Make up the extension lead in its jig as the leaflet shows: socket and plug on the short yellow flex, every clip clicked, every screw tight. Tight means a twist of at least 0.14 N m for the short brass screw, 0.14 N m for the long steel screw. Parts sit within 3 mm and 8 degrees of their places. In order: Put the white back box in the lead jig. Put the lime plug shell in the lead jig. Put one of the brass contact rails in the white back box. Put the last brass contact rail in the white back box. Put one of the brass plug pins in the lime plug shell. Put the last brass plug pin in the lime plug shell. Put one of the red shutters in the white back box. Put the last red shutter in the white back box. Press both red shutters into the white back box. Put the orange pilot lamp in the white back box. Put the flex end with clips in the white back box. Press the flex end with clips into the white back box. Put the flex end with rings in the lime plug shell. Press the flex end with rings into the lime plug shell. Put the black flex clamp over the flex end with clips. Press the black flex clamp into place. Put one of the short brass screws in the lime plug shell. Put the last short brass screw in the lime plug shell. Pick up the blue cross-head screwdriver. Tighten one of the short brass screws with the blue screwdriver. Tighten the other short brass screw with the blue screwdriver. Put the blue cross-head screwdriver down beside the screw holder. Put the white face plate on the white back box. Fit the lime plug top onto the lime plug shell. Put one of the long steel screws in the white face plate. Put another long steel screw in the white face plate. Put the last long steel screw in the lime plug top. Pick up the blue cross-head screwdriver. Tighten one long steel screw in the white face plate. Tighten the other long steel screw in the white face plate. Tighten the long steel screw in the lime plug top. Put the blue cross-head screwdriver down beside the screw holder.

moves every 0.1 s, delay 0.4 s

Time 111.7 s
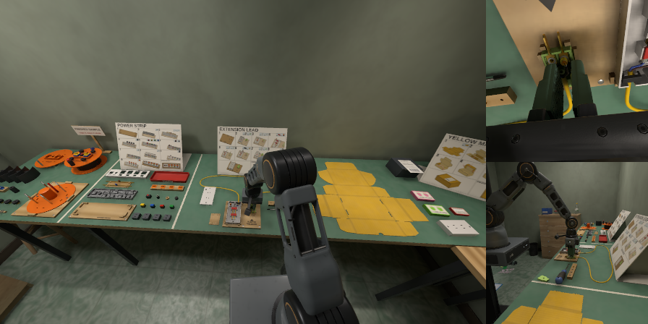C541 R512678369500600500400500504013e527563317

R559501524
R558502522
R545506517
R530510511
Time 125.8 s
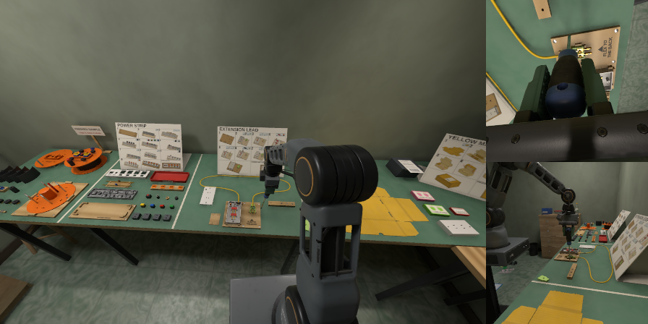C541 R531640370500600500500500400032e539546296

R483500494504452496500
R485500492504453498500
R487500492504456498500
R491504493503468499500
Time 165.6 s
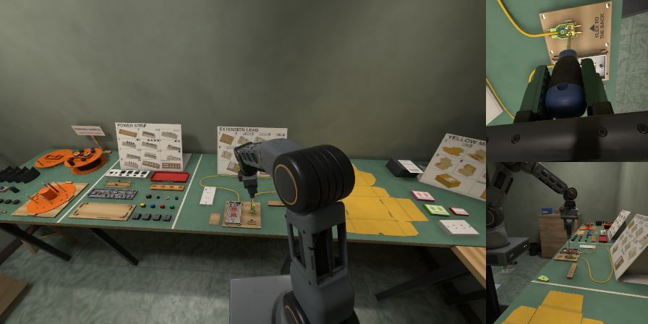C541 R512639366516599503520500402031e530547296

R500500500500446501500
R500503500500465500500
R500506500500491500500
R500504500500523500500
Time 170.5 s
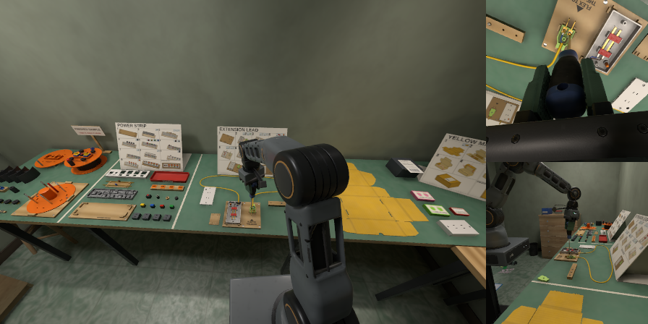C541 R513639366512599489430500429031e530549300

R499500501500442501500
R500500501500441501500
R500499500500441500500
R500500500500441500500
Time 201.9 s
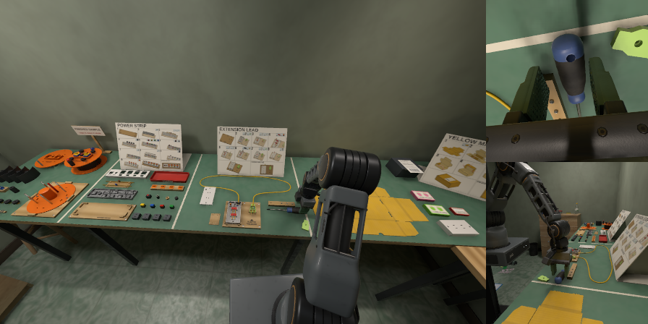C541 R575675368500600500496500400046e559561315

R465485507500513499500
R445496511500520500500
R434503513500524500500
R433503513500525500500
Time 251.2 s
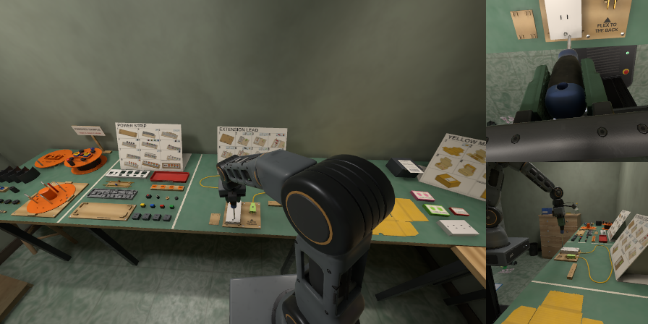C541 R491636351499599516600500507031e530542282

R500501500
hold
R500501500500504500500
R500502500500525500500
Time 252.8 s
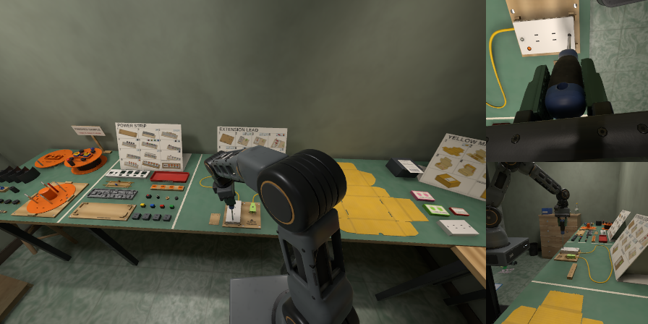C541 R490638351517599497484500401031e523547292

R500502500501560500500
R500502501500561500500
R500502501500561500500
R499502500500561499500
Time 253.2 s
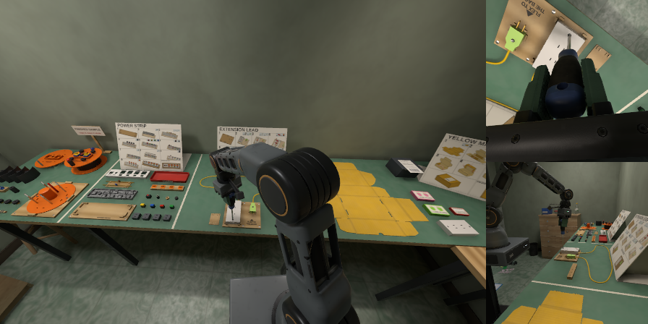C541 R489638351509599486413500451031e524547294

R499502500501561499500
R500502500500561499500
R500502501500560500500
R500502500500561500500
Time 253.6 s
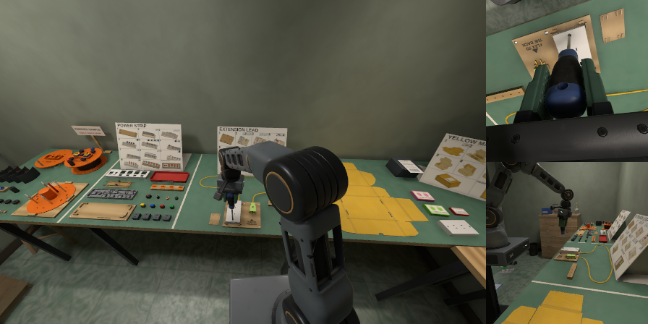C541 R489638351496599483404500526031e526547293

R500502500500557500500
R501502500500536500500
hold
R500502500
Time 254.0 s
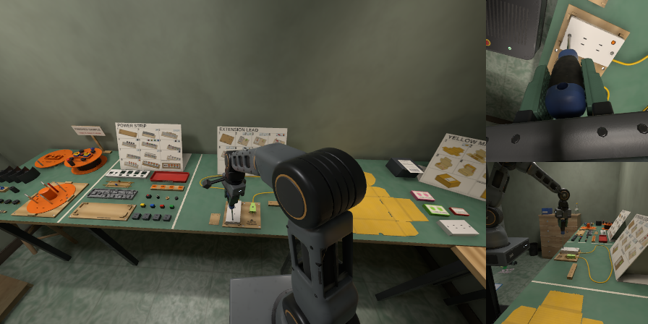C541 R489638351484599495471500596031e530544288

hold
hold
R500499500500495500500
R499496500500485500500
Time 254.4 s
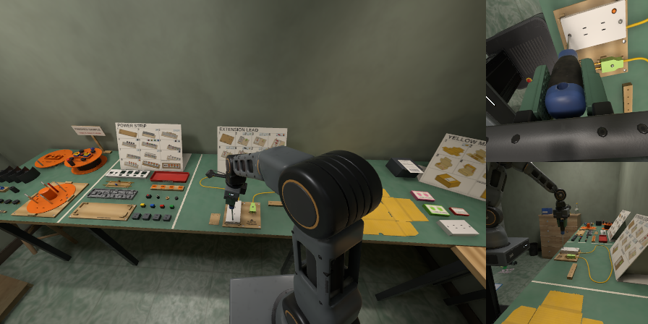C541 R489638351483599502513500599031e530543286

R499495500500467500500
R500497499500451500500
R501499500500444500500
R501500500500442500500
R500500500500441500500
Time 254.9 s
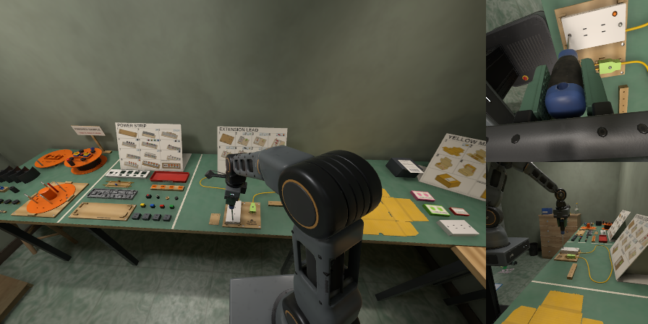C541 R489637351483599499497500600031e530543287

R500500500500441500500
R500499500500442500500
R501500500499442500500
R501500500499442500500
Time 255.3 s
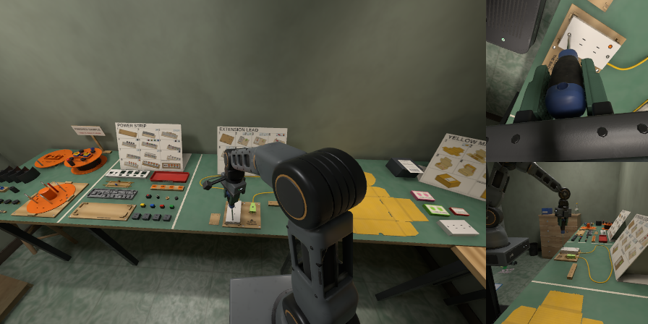C541 R489636351490599488424500565031e528545291

R501500500500442501500
R501500500500441501500
R500500500500441500500
R500500500500442500500
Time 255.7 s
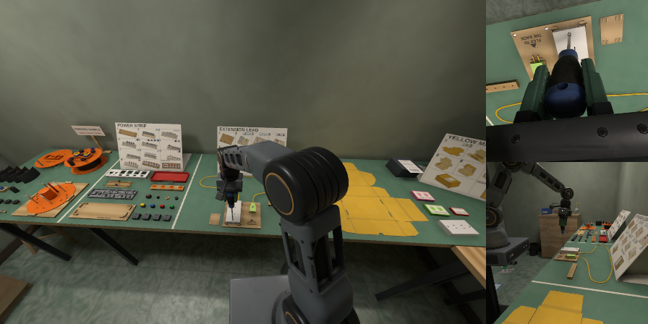C541 R489636351503599483401501483031e524547294

R500500500500442500500
R501499501500442500500
R500499501500441500500
R500500500500441501500
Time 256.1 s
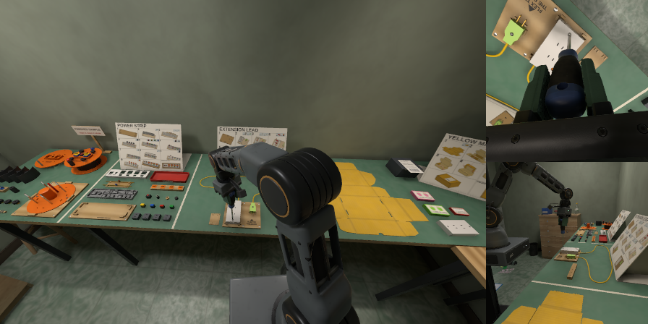C541 R490636351514599490441500419031e523547292

R500500500499442501500
R500500500500442500500
R500500501500442500500
R500500500500441500500
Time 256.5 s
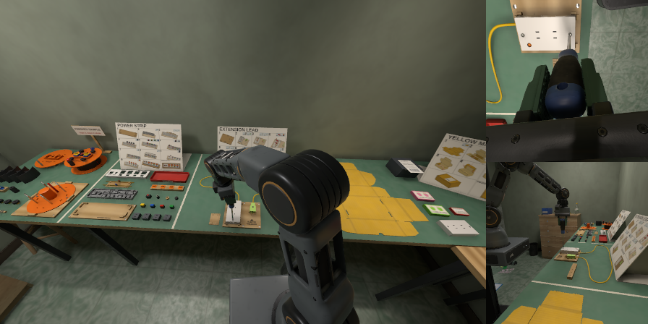C541 R489636351516599506535500406031e525544287

R500500500500445500500
R500503500500466500500
R500506500500492500500
R500505500500522500500
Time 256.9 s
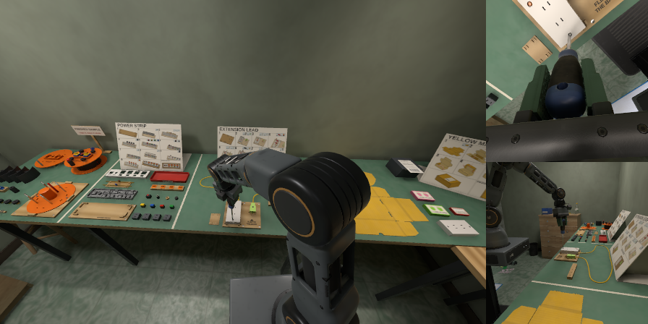C541 R489636351505599516594500466031e528542283

R500503500500547500500
R500503500500558500500
R500503500500561500500
R500503500500561500500
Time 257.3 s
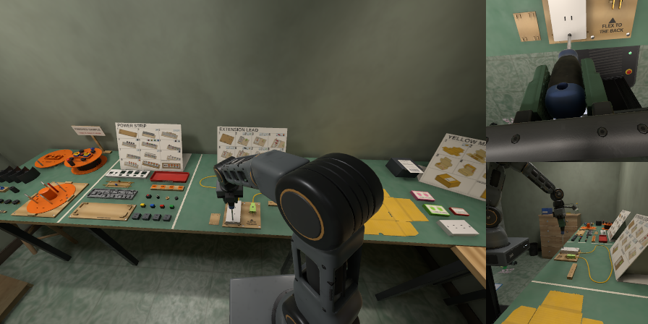C541 R489638351500599517600500500031e528542283

R500503500500561500500
R500502500500561500500
R500502499501561500500
R500502499501561500500
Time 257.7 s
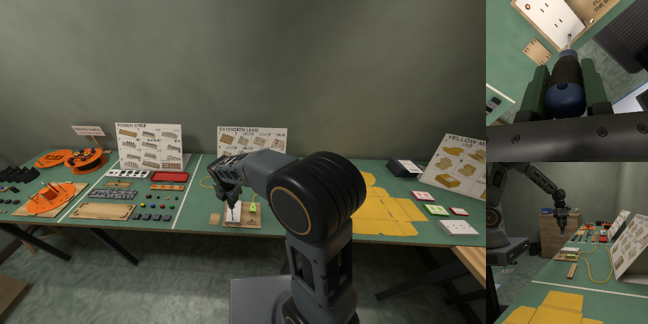C541 R489638351512599511567500426031e525544287

R500502500501561500500
R500502500500561500500
R500502500501561500500
R499502500501561500500
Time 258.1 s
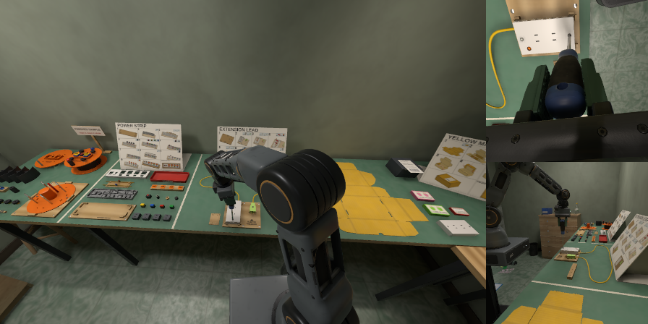C541 R489638351517599497484500401031e523547291

R499502500501561500500
R499502500501561500500
R499502500501562500500
R499502501500562500500
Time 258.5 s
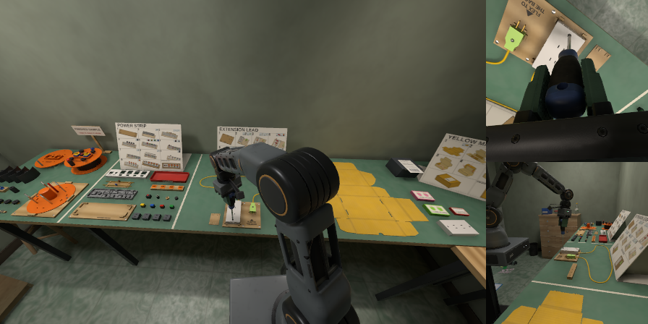C541 R489638351508599485413500450031e524548294

R499502501500561500500
R499502501500561500500
R500503500500561500500
R500503500500561500500
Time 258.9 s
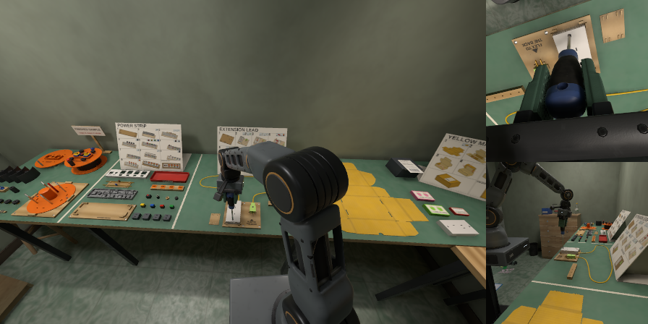C541 R489638351496599484404500526031e526547293

R500503500500557499500
R499503500500536499500
R500503500500514500500
hold
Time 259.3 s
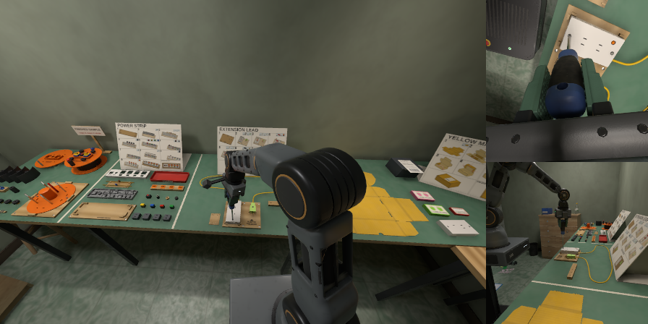C541 R489638351485599493460500592031e529544289

hold
R500499500500494500500
R500496500500485500500
R500495500500468500500
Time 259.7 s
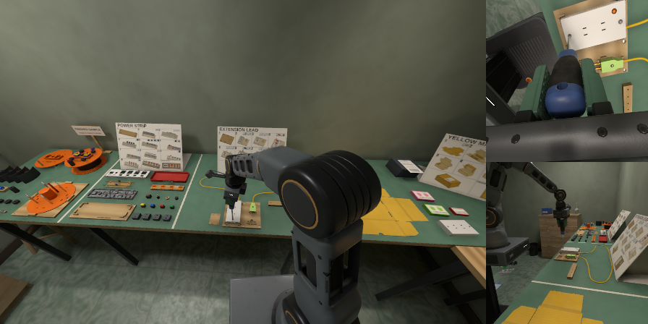C541 R489638351483599502514500599031e530543286

R500497500500452500500
R500499500500443500500
R500500500500441500500
R500500499500441500500
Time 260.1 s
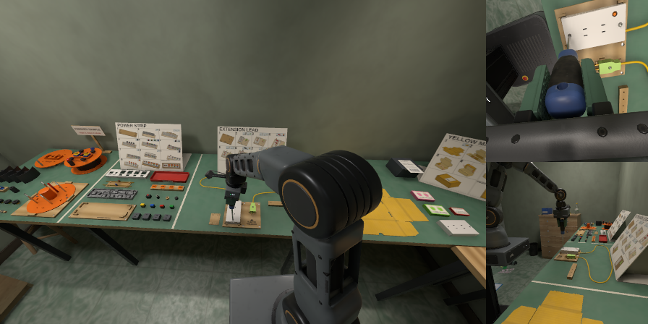C541 R489637351483599501503500600031e531543286

R500500499499442500500
R501499500500442500500
R501500500500441500500
R501500500500441500500
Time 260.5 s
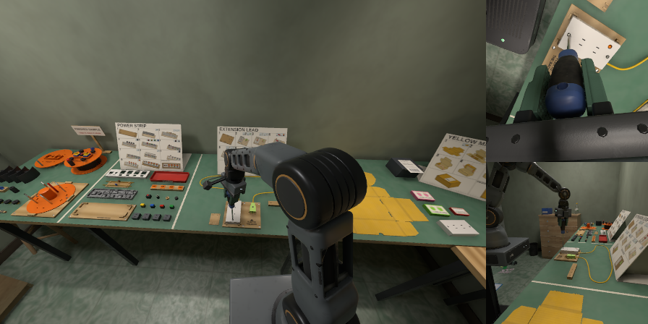C541 R489636351489599488424500565031e528545291

R500500500500442500500
R501500500500442500500
R501500500500441500500
R501500501500441500500
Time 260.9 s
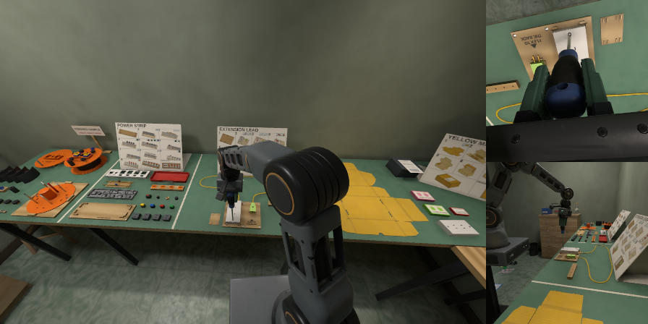C541 R490636351501599484400500494031e525547293

R500500501499442500500
R500500501499442500500
R500500500500442501500
R500499500500441501500
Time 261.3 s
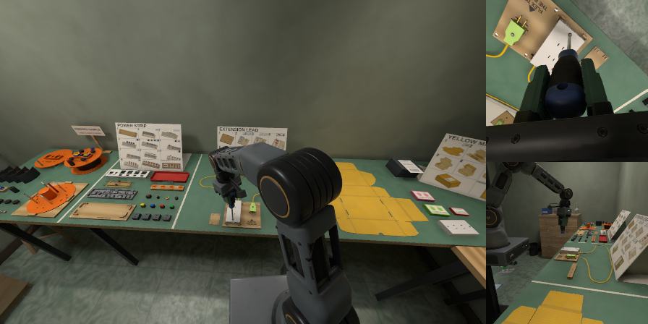C541 R490637351515599492450501413031e523547291

R500499500500441500500
R500500501500442500500
R500500501500442500500
R500500500500441500500
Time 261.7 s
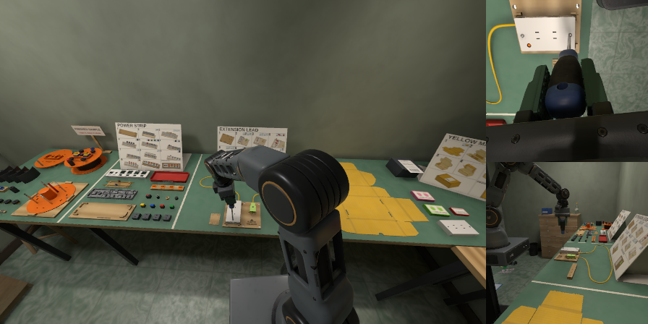C541 R490637351515599506534501406031e525544287

R500500500500445500500
R500503500500466500500
R500506500499492500500
R500505500499522500500
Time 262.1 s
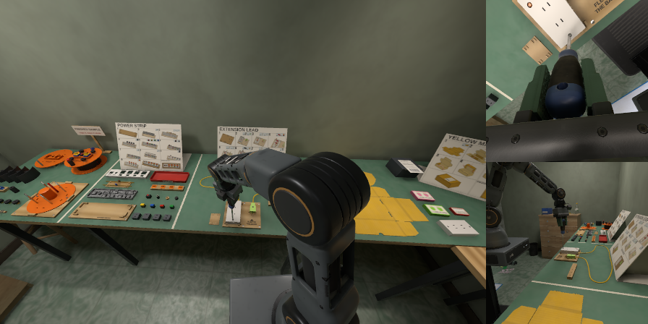C541 R490637351505599516594500466031e528542283

R500504500500547500500
R500503500500558500500
R500503500500561500500
R500502500500561500500
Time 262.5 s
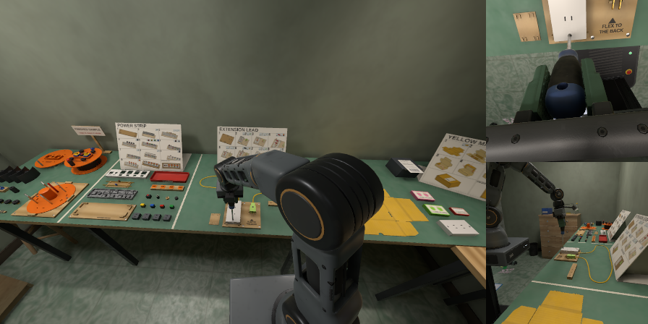C541 R489638351500599516600500500031e528542283

R500502500501561500500
R500502499501561500500
R500502500501561500500
R500502500500561500500
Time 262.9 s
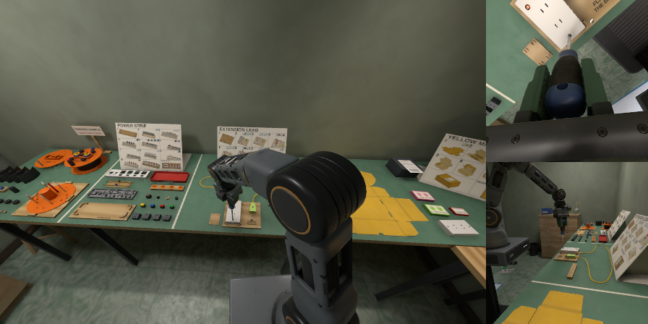C541 R490638351512599511567500426031e525544287

R500502500501561500500
R500502499501561500500
R500502500501561500500
R499502500500561500500
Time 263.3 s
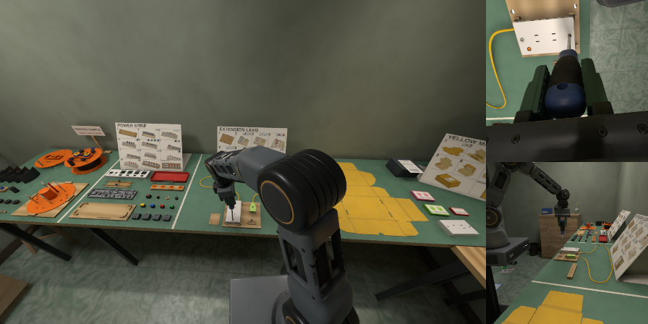C541 R490638351517599497484500401031e523547292

R499502500500561499500
R499502500501561499500
R499502500501561500500
R499502501500561500500
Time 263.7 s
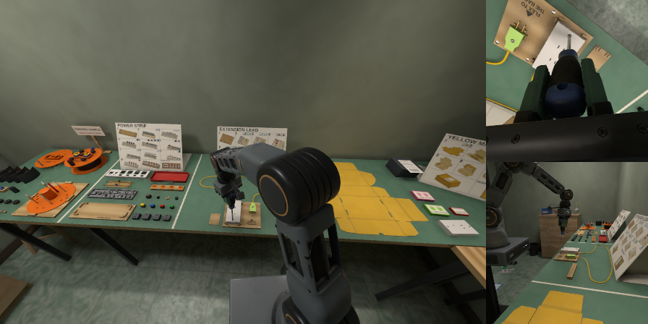C541 R490638351508599485413500451031e524548294

R499502501500561500500
R499503501500561499500
R500503500500561499500
R500503501500561500500
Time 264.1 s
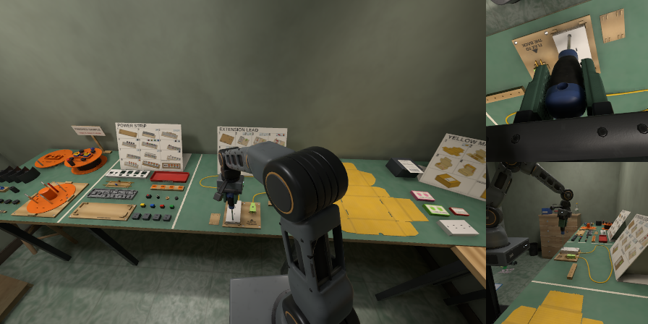C541 R489638351494599484407500537031e527546293

R500503501500557500500
R500503500500536499500
R500503500500514500500
R500503500500503500500
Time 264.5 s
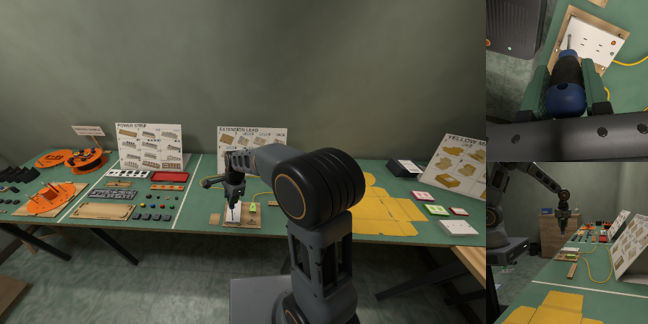C541 R489638351484599495471500596031e530544288

hold
R499502500500499499500
R500499500500494500500
R500496500500486500500
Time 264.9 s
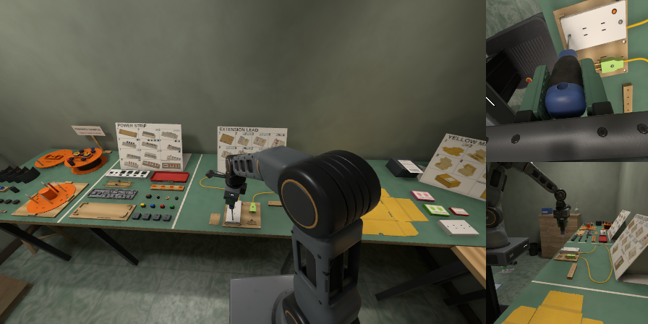C541 R489638351483599502513500599031e530543286

R500495500500469500500
R500497499500451500500
R500499500500443500500
R500500499500442500500
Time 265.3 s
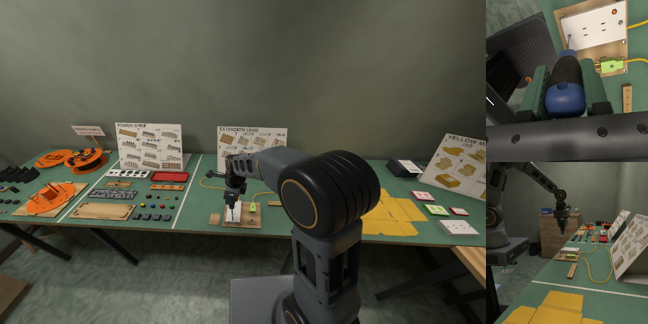C541 R489638351483599501510500600031e530543286

R500500499500441500500
R501500499499441500500
R501499500499441500500
R501500500500442501500
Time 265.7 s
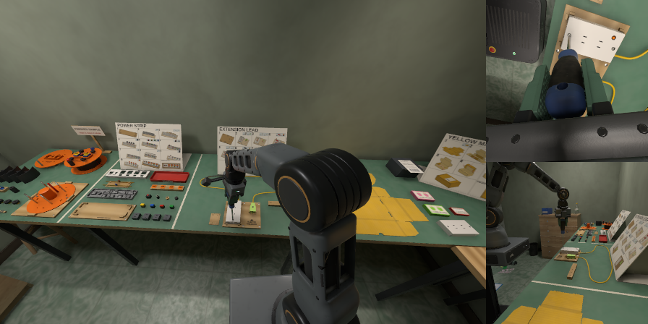C541 R489636351486599492449500586031e529544289

R501500500500442501500
R501500500500441500500
R501500501500441500500
R501500500500442500500
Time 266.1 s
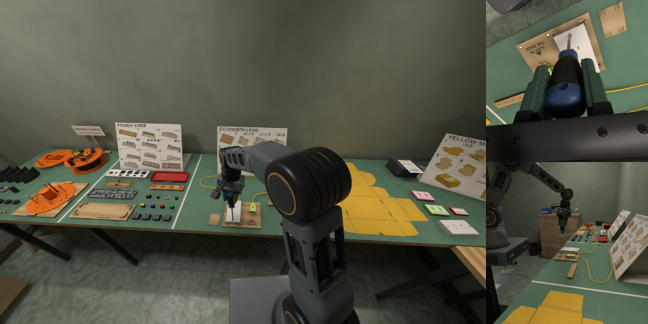C541 R489636351500599483400500505031e525547293

R501500500500442500500
R500500501500442500500
R500500501500442500500
R500499501500441500500
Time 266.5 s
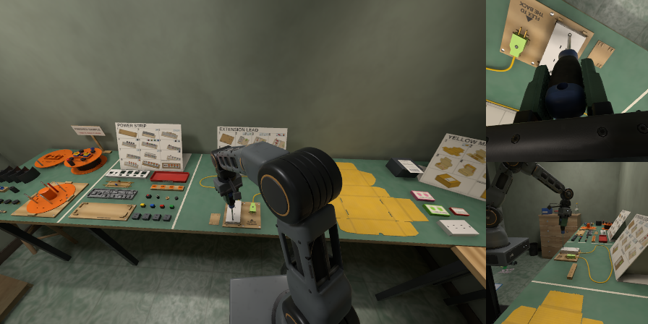C541 R490637351511599487425500434031e524547293

R500499500499441500500
R500500501499442500500
R500500501500442501500
R500500500500441501500
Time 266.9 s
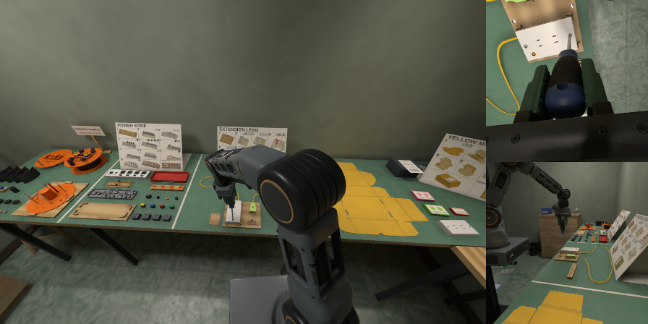C541 R490637351517599501502501400031e524546289

R500500500500441500500
R499501500500445500500
R500503500500466500500
R501505500500492500500
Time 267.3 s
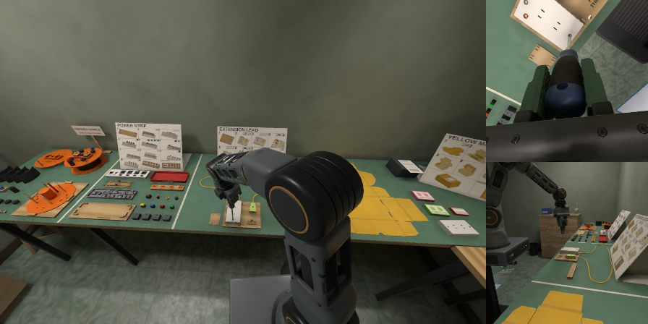C541 R490637351510599513578500437031e527543285

R500505500499522500500
R500503500500547499500
R500503500500558499500
R501503500500561500500
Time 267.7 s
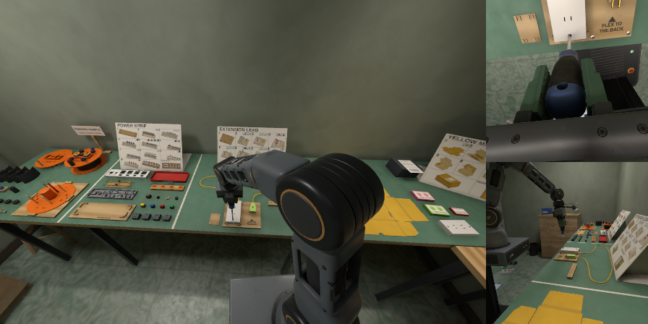C541 R489637351499599517600500505031e529542283

R501502500500561500500
R501502499501561500500
R500502499501561500500
R500502500500561500500
